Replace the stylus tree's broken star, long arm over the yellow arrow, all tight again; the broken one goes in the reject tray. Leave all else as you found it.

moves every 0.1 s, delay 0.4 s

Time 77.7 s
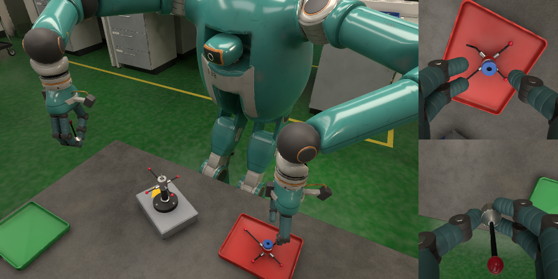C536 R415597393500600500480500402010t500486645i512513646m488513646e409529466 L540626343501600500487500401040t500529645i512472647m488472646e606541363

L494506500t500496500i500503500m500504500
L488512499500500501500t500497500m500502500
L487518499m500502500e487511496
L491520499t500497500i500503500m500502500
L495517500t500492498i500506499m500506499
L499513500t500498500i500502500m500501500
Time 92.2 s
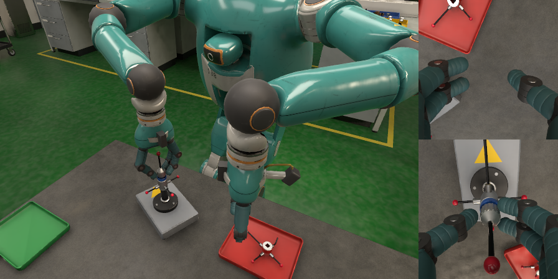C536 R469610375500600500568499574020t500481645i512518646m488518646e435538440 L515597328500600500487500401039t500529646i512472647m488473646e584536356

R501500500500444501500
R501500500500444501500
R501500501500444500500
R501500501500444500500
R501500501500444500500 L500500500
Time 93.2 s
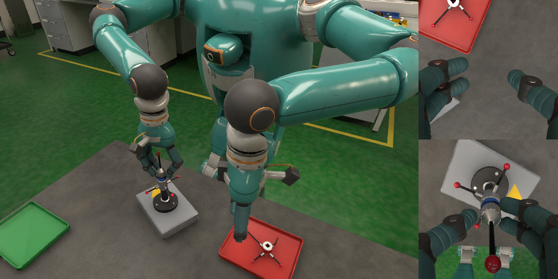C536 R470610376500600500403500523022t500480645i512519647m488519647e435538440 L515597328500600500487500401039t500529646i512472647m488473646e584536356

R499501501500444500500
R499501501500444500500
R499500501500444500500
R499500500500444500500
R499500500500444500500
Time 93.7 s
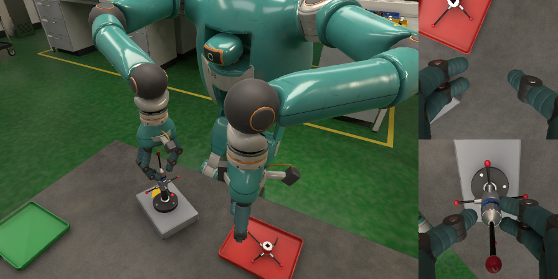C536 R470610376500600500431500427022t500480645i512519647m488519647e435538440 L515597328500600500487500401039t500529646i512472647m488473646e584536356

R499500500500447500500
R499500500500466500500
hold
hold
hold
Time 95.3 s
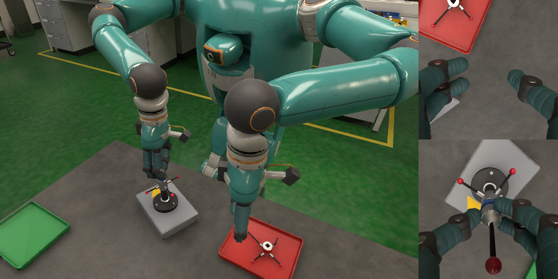C536 R470610376500600500454500411011t500486646i512513647m488515647e435538440 L515597328500600500487500401039t500529646i512472647m488473646e584536356

R500499500500556500500i500489496m500488496
R500500500500556500500t500515493i500488495m500487495
R500500500500556499500
R500499500500556499500m500488495
R499499500500556500500
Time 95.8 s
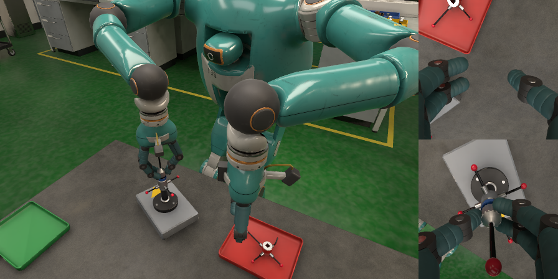C536 R470610375500600500400500495009t500487645i512512646m488514646e435537440 L515598328500600500487500401039t500529646i512472647m488473646e584536356

R500500500500556500500
R500500500500556500500
R500499501500557500500
R500499501500557500500
R500500501500556499500
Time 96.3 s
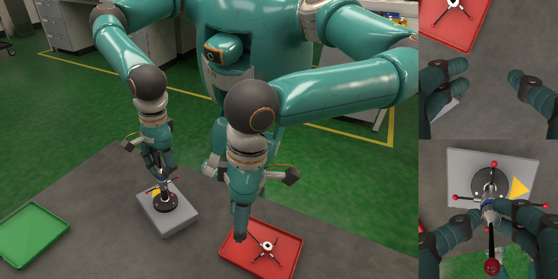C536 R470610375500600500444500583009t500486645i512512646m488513646e436538440 L515598328500600500487500401039t500529646i512472647m488473646e584536356

R500500501500556499500
R500499501500556500500
R500499501500556500500
R500499501500556500500
R500500501500556499500e499497500
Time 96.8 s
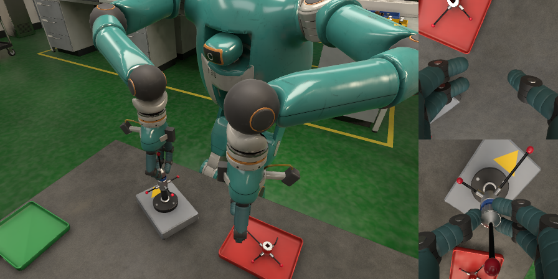C536 R469610375500600500544500590009t500486645i512512646m488513646e435538440 L515597328500600500487500401039t500529646i512472647m488473646e584536356

R501500501500557500500t500510495i500493497m500492497
R501499501500557500500
R501499501500556500500
R500500501500552500500t500513495i500492497m500491497
R500499501500533500500t500511495i500493497m500492497
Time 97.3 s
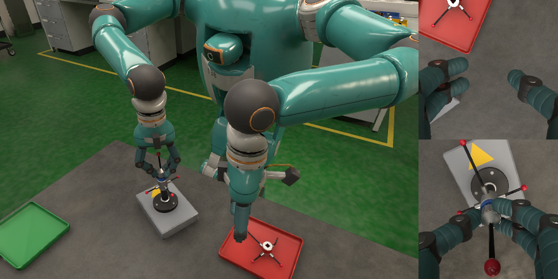C536 R469610376500600500600500508009t500486645i512512646m488513646e435537440 L515598328500600500487500401039t500529646i512472647m488473646e584536356

R500499500500513500500i500493498
Rt500511496
hold
hold
hold
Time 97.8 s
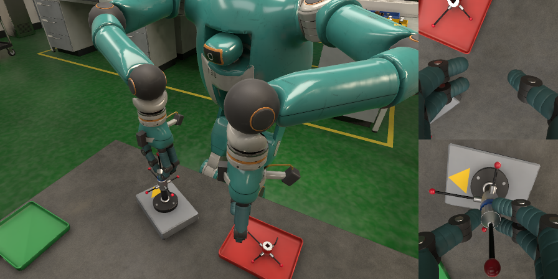C536 R469610376500600500574500433010t500486645i512512646m488514646e435537440 L515597328500600500487500401039t500529646i512472647m488473646e584536356

hold
R499499500
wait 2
R500499500500499500500t500508497i500494498m500494498
R500499500500495500500t500503499i500498499m500498499
R499499499500477500500t500499500i500501500m500501500
R499500499500457500500t500498500i500502500m500502500
R500500499500447500500t500497500i500503500m500503500
R500500499500445500500t500496500i500503500m500505500
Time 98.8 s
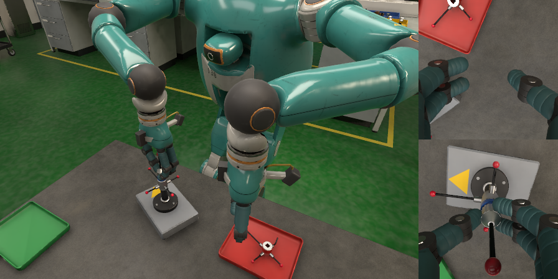C536 R469610376500600500575500434010t500486645i512513647m488514647e434537440 L515597328500600500487500401039t500529646i512472647m488473646e584536356

R500500499500444500500
R500500499500443500500m500502500
R501500499500443500500i500502500
R501500499500444500500t500499500i500501499
R501500500500444500500
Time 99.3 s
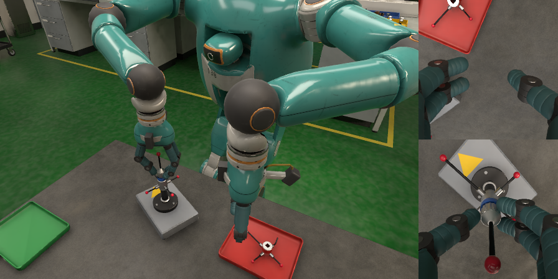C536 R469610375500600500599500510018t500482645i512517647m488518647e435537440 L515597328500600500487500401039t500529646i512472647m488473646e584536356

R501500500500444500500
R501500500499444500500
R501500500499444500500
R501500500500444500500
R501500500500444501500
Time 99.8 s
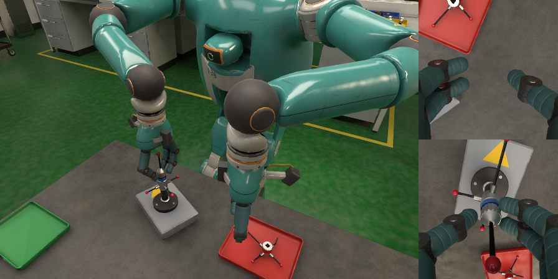C536 R469610375500600500541499591022t500480645i512519646m488519647e435538440 L515598328500600500487500401039t500529646i512472647m488473646e584536356

R501500500500443501500
R501500501500443500500
R501500501500444500500
R500500501500444500500
R500500501500444500500
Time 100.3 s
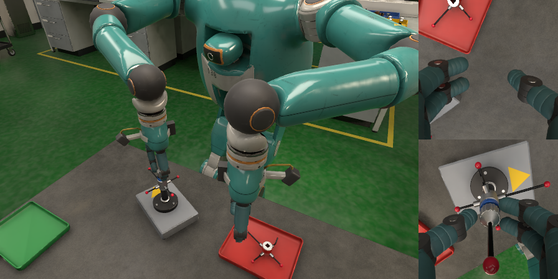C536 R470610375500600500442500582022t500480645i512519646m488519647e436538439 L515598328500600500487500401039t500529646i512472647m488473646e584536356

R500500501500444500500
R500500501500444500500
R499500501500444500500
R499500501500444500500
R499500501500444500500
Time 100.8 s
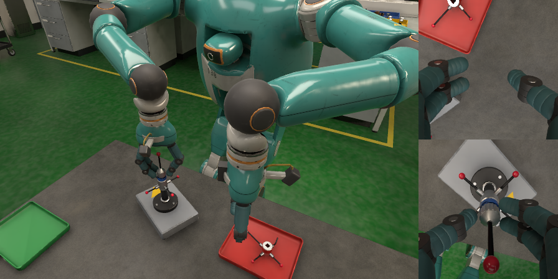C536 R470610376500600500400500491022t500480645i512519646m488519647e435538440 L515597328500600500487500401039t500529646i512472647m488473646e584536356

R499500501500443500500
R499500500500443500500
R499500500500444500500
R499500500500448500500
R499500500500467500500
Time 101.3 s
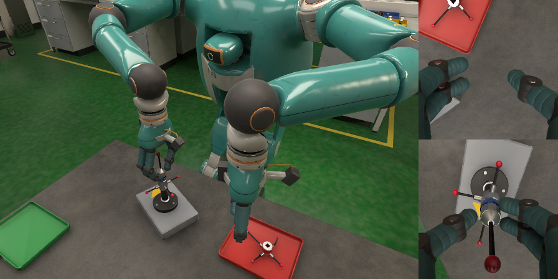C536 R470610376500600500457500410022t500480645i512519646m488519647e434538440 L515597328500600500487500401039t500529646i512472647m488473646e584536356

R500500500500488500500
R500500500500498500500
hold
Rt500504500i500497500m500496500
R500500500500501500500t500505500i500496500m500495500
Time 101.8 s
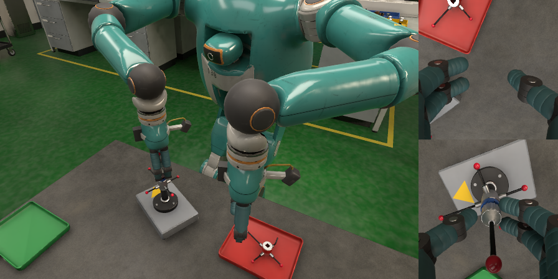C536 R469610376500600500536500407022t500480645i512519646m488519647e434538440 L515597328500600500487500401039t500529646i512472647m488473646e584536356

R500500500500506500500t500505500i500496500m500495500
R501500500500524500500t500505500i500496500m500495500
R501500500500542500500t500505500i500501500m500494500
R501500500500552500500t500501499i500499500m500499499
R501500500500556500500t500507496i500495498m500494497
R501500499500557500500t500513494i500489496m500490495
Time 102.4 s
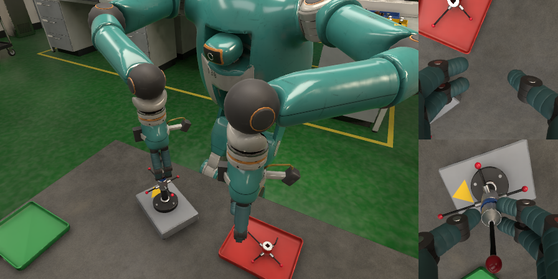C536 R469610376500600500529500404014t500485645i512516646m488515647e434538440 L515597328500600500487500401039t500529646i512472647m488473646e584536356

R501500499500556500500t500517492i500487495m500486494
R501500499500556500500m500487495e501497499
R500500499500557500500
R500499499500557500500
R500499499500556500500
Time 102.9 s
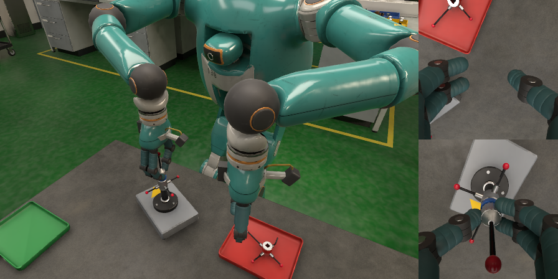C536 R470610376500600500437500422010t500486645i512514646m488513646e435538440 L515598328500600500487500401039t500529646i512472647m488473646e584536356

R499500499500556500500
R499500499500556500500
R499500499500556500500
R498500499500557500500
R498499499500557500500
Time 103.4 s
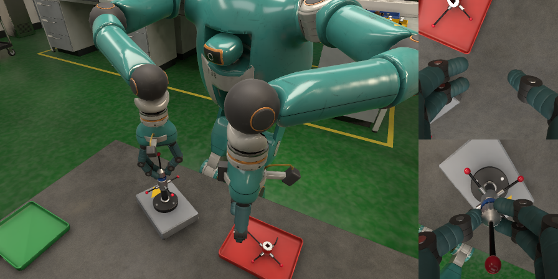C536 R470610376500600500401500515009t500487645i512513646m488513646e435538439 L515597328500600500487500401039t500529646i512472647m488473646e584536356

R498499500500556500500
R498500500500556500500
R498500500500556500500
R498499501500556500500
R498500501500557500500
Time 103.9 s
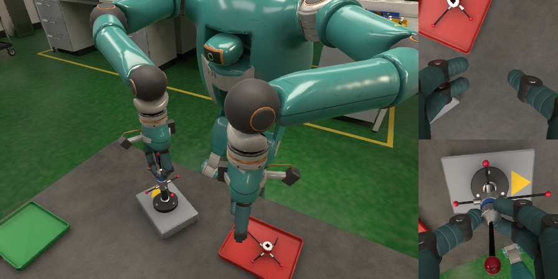C536 R470610375500600500463500593009t500487645i512513646m488513646e436538439 L515597328500600500487500401039t500529646i512472647m488473646e584536356

R499500501500557500500
R499499502500556500500
R499500502500556500500
R499500502500556500500
R500499502500556500500
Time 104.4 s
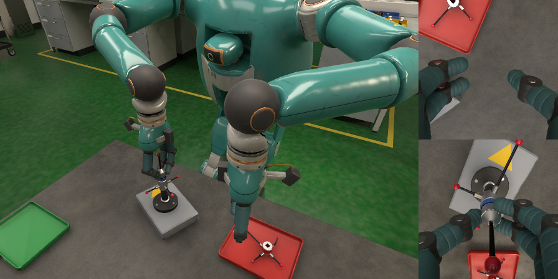C536 R469610375500600500562500579009t500487645i512513646m488513646e435538440 L515597328500600500487500401039t500529646i512472647m488473646e584536356

R500500502500556500500
R500500502500557499500
R501499502500553499500
R501499501500533500500
R500500500500512500500
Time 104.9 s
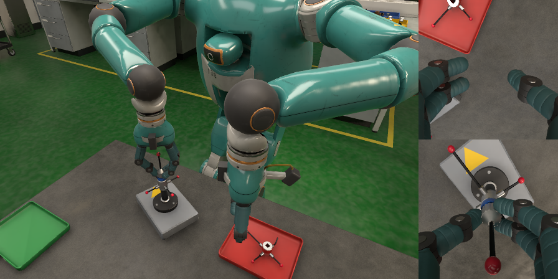C536 R469610376500600500599500487009t500487645i512513646m488513646e435538440 L515598328500600500487500401039t500529646i512472647m488473646e584536356

hold
R500499500
Rt500512495i500491497m500491497
R500499500500499500500t500504499i500497499m500497499
R500499500500494500500t500499500i500501500m500501500
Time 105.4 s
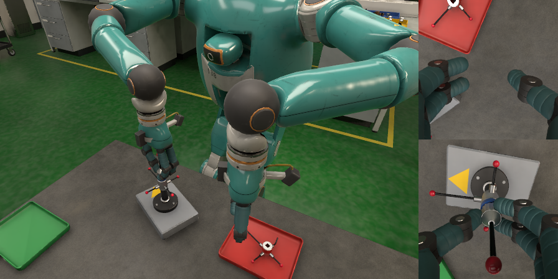C536 R469610376500600500574500432009t500487645i512513646m488513646e434538440 L515597328500600500487500401039t500529646i512472647m488473646e584536356

R500500500500476500500t500498500i500502500m500502500
R500500500500458501500t500497500i500503500m500503500
R500500499500448501500t500497500i500503500m500504500
R500500499500444500500
R500500499500443500500
R500500499500444500500t500498500
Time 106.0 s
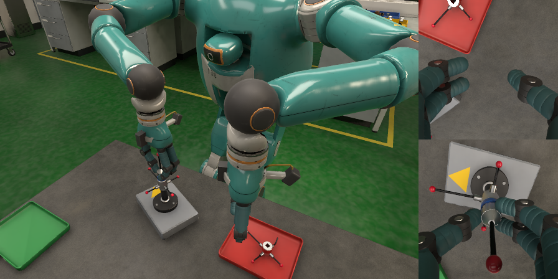C536 R469610376500600500588499452013t500485645i512516646m488515647e434538440 L515597328500600500487500401039t500529646i512472647m488473646e584536356

R501500499500444500500t500498500m500501500
R501500499500444500500t500498500
R501500499500444500500
R501500500500443500500t500499500
R501500500500443500500
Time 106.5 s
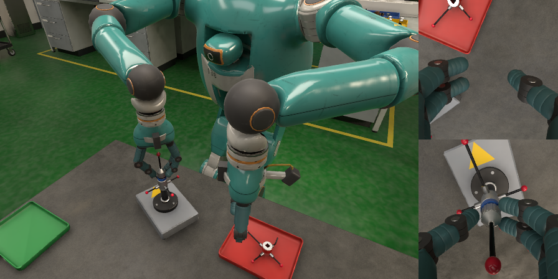C536 R469610375500600500587500550020t500482645i512519646m488518647e435538440 L515597328500600500487500401039t500529646i512472647m488473646e584536356

R501500500499444500500
R501500500499444500500
R501500500500444501500
R501500500500444501500
R501500501500444500500
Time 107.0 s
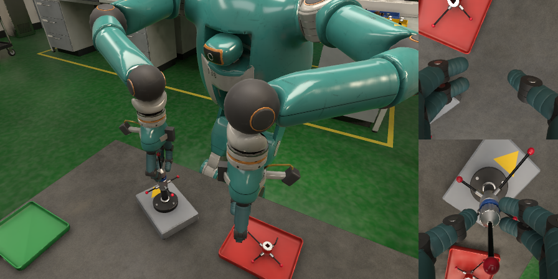C536 R470610375501600500500500600022t500480645i512519647m488519647e435538440 L515597328500600500487500401039t500529646i512472647m488473646e584536356

R500500501500444500500
R500500501500444500500
R500500501500443500500
R500500501500443500500
R500500501500444500500
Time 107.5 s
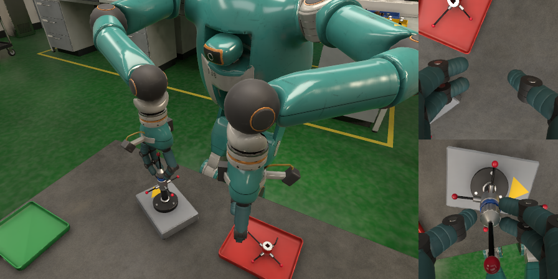C536 R470610375500600500414500551022t500480645i512519647m488519647e435538440 L515597328500600500487500401039t500529646i512472647m488473646e584536356

R499500501500444500500
R499500501500444500500
R499500501500444500500
R499500501500444500500
R499500500500444500500
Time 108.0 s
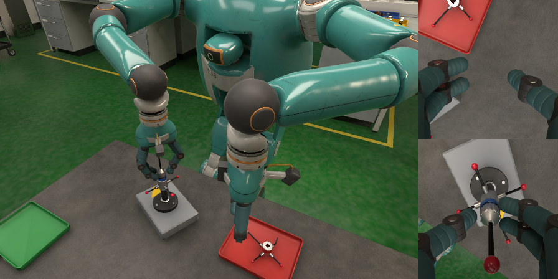C536 R470610376500600500412500452022t500480645i512519647m488519647e435538440 L515597328500600500487500401039t500529646i512472647m488473646e584536356

R499500500500444500500
R499500500500447500500
R500500500500466500500
hold
hold
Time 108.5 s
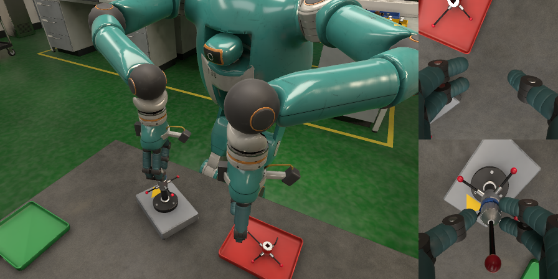C536 R469610376500600500497500400022t500480645i512519647m488519647e434538440 L515597328500600500487500401039t500529646i512472647m488473646e584536356

hold
R500500500500501500500t500505500i500495500m500495500
R500500500500505500500
R500500500500524500500m500495500
R501500500500543500500t500505500i500495500m500494500
R501500500500553500500t500505500i500501500m500494500e501497499
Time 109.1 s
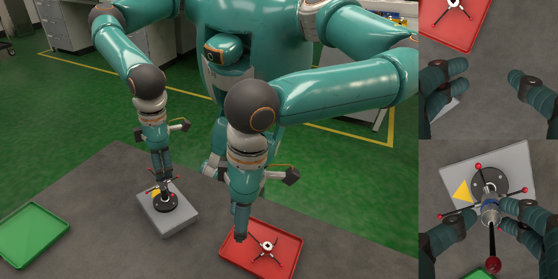C536 R469610376500600500536500407022t500480645i512519647m488519647e434538440 L515597328500600500487500401039t500529646i512472647m488473646e584536356

R501500500500555500500t500503499i500498499m500497499
R500500500500556500500t500508496i500494497m500493496
R501501500500556500500t500512494i500490496m500490495
R500500499500557500500t500511495
R500500499500557500500t500511495
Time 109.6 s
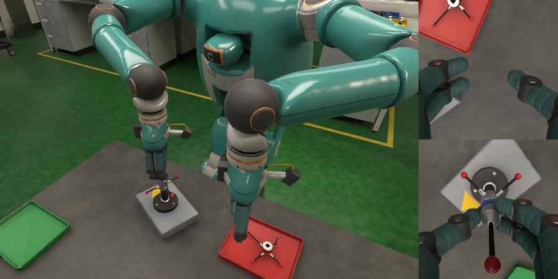C536 R470610376500600500473500404012t500485646i512514647m488514648e435537440 L515597328500600500487500401039t500529646i512472647m488473646e584536356

R500500499500556500500i500491497
R500499499500556500500
R499499499500556500500
R499500499500556500500
R499500499500557500500
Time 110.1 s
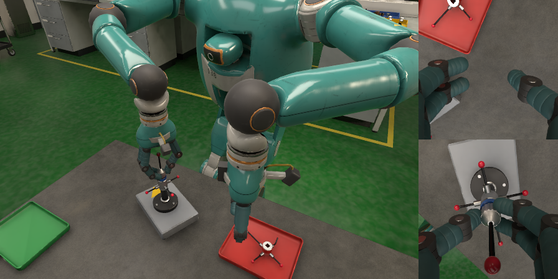C536 R470610376500600500403500474010t500486645i512513646m488513646e435538440 L515597328500600500487500401039t500529646i512472647m488473646e584536356

R499500499500557500500
R499500500500556500500t500513495m500490496
R499499500500556500500t500512495
R499500500500556500500m500491496
R499500500500557500500m500491497
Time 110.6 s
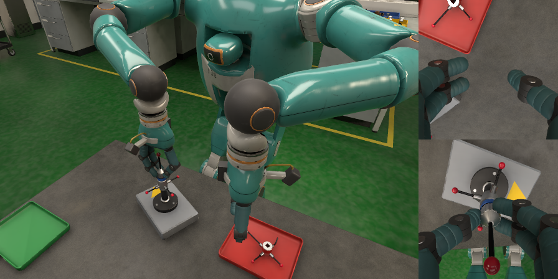C536 R470610375500600500429500570010t500486645i512512646m488513646e436538439 L515597328500600500487500401039t500529646i512472647m488473646e584536356

R499499500500556500500
R499500501500556500500t500513495
R499500501500556500500t500512495
R499500501500557500500m500490496
R499500501500557500500m500491496
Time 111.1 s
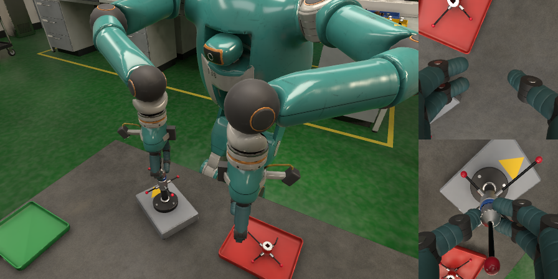C536 R470610375500600500525500597010t500486645i512513646m488513646e435538439 L515597328500600500487500401039t500529646i512472647m488473646e584536356

R499500501500556500500m500490496
R499500502500556500500t500514494i500490497m500489496e498496501
R500500502500556500500t500511495i500492497m500491496
R500500501500556500500t500512495i500491497m500490496
R500500501500553500500t500514494i500490496m500488495
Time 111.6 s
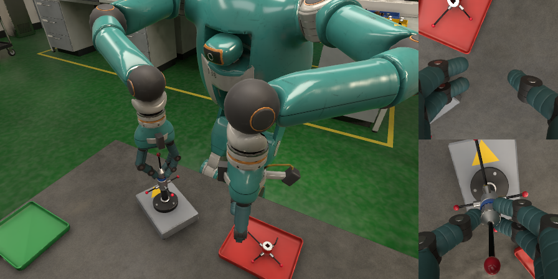C536 R469610375500600500596500528010t500486645i512513646m488513646e435539440 L515597328500600500487500401039t500529646i512472647m488473646e584536356

R500500501500534500500t500512495i500491497m500490496
Rt500511495
hold
R500499500500500500500
Rt500508497i500493498m500493498
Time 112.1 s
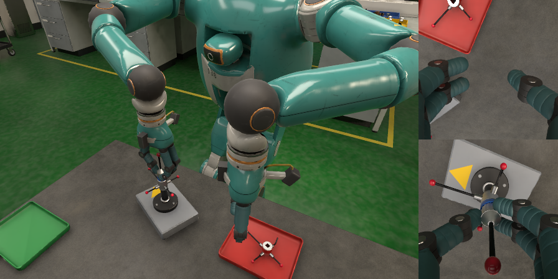C536 R469610376500600500577500436009t500487645i512513646m488513646e434538440 L515597328500600500487500401039t500529646i512472647m488473646e584536356

R500500500500499500500t500503499i500498499m500497499
R500500500500495500500t500499500i500501500m500501500
R499500500500477500500t500498500i500502500m500502500
R499500500500457500500t500497500i500503500m500503500
R500500499500447500500t500496500i500504500m500504500
R500500499500444500500m500504500
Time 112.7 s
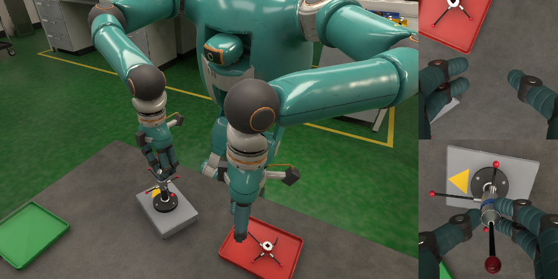C536 R469610376500600500576500435011t500485645i512514647m488514647e434538440 L515597328500600500487500401039t500529646i512472647m488473646e584536356

R500500499500444500500
R500500499500444500500
R501500499500444500500t500499500
R501500499499443500500
R501500499499443500500t500499500
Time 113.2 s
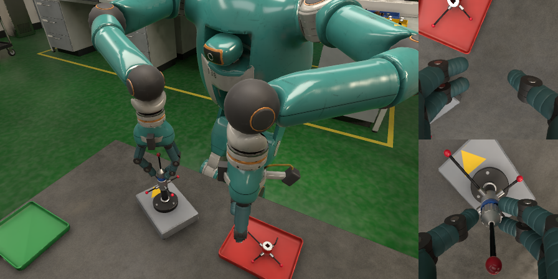C536 R469610375500600500598500521020t500481645i512519647m488519647e435538440 L515597328500600500487500401039t500529646i512472647m488473646e584536356

R501500500500444501500
R502500500500444501500
R501500500500444500500
R501500500500444500500
R501500500500444500500
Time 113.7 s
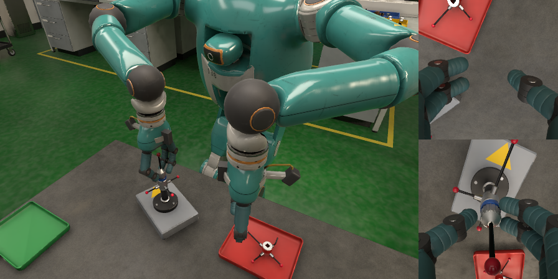C536 R469610375500600500531500595022t500480645i512519647m488519647e435538440 L515597328500600500487500401039t500529646i512472647m488473646e584536356

R501500500500443500500
R501500501500443500500
R501500501500444500500
R500500501500444500500
R500500501500444500500
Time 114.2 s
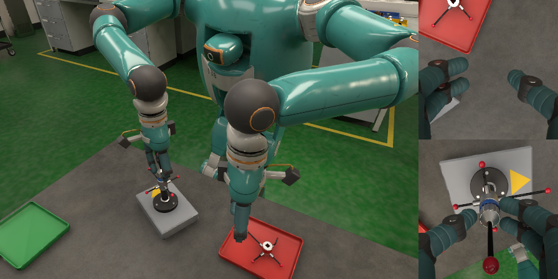C536 R470610375500600500434500575022t500480645i512519647m488519647e435538439 L515597328500600500487500401039t500529646i512472647m488473646e584536356

R500500501500444500500
R500500501500444500500
R499500501500444500500
R499500501500444500500
R499500501500444500500
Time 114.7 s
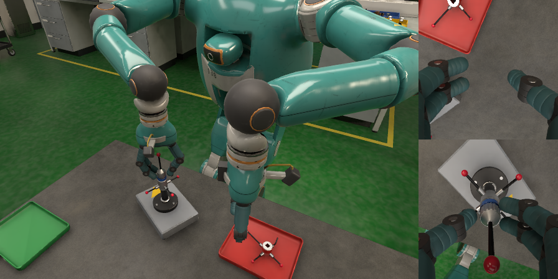C536 R470610376500600500402500481022t500480645i512519647m488519647e435538440 L515597328500600500487500401039t500529646i512472647m488473646e584536356

R499500501500444500500
R499500500500443500500
R499500500500443500500
R499500500500448500500
R499500500500467500500
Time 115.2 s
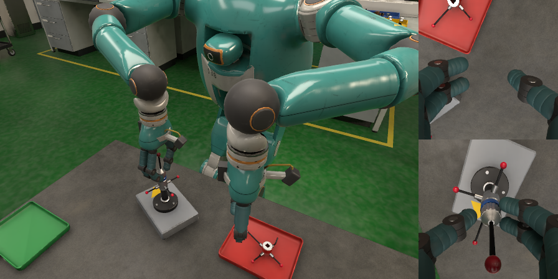C536 R470610376500600500466500406022t500480645i512519647m488519647e434538440 L515597328500600500487500401039t500529646i512472647m488473646e584536356

hold
R500500500500498500500
hold
Rt500504500i500495500m500495500
Rt500505500i500494500m500494500
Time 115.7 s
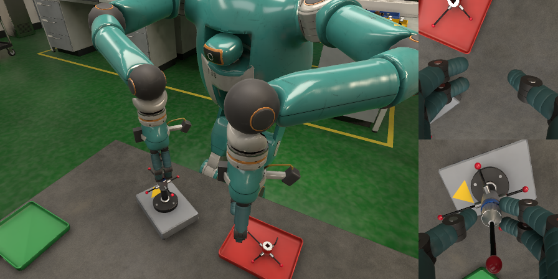C536 R469610376500600500536500407022t500480645i512519647m488519647e434538440 L515597328500600500487500401039t500529646i512472647m488473646e584536356

Rt500505500
Rt500505500m500494500
Rt500505500i500499499m500499499
Rt500506498i500493498m500494498
Rt500518491i500484493m500484493
Rt500528483i500475488m500475488
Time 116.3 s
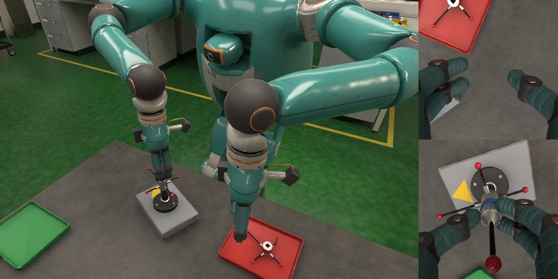C536 R469610376500600500536500407013t500485646i512515647m488515648e434538440 L515597328500600500487500401039t500529646i512472647m488473646e584536356

R500500500500503500500t500530481i500473486m500474486
R500499500500522500500i500473487m500474487
R501499500500542500500
R501499500500551500500
R501499500500553500500
R501499499500554500500
